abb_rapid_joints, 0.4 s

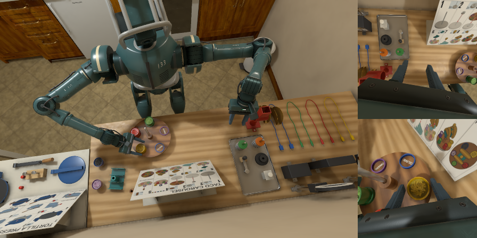R joints 89 58 -121 116 -84 22 -30, 406 -126 882, 18 64 -74, 96 -27 0, 66. L joints 138 82 -114 116 -81 90 22, 406 369 1142, 33 -7 -94, -22 -98 0, 48. Torso joints 423. Base. Camera 660 87 1920, -36 3 -93, 12 99 -2
T_ROB_R: MoveAbsJ [88.5,57.9,-120.8,115.8,-84.1,22.0,-29.6], vmax, fine, tool0;
T_ROB_R: g_MoveTo 65.6;
T_ROB_L: MoveAbsJ [138.5,81.9,-114.5,116.3,-81.0,90.2,21.7], vmax, fine, tool0;
T_ROB_L: g_MoveTo 47.7;
Set_torso [423.2];
Set_base [0.0,0.0,0.0];

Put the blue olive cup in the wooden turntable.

T_ROB_R: MoveAbsJ [95.9,63.9,-120.3,119.8,-86.5,30.5,-21.5], vmax, fine, tool0;
T_ROB_R: g_MoveTo 71.6;
Set_base [-0.1,0.0,0.0];
